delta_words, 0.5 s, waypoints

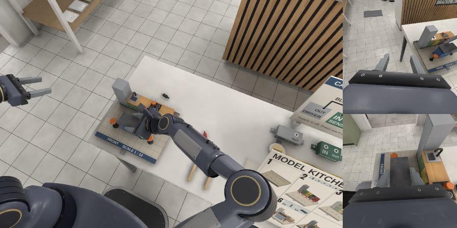R -154 770 324, -70 63 32, 42 1 91, 55. L -473 657 424, 58 58 57, 70 0 -71, 59. Base. Camera 1687, 0 91 42, 100 0 0

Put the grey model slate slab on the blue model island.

R right 1 down 8 tipaway 0 close 11 L right 0 B500500500
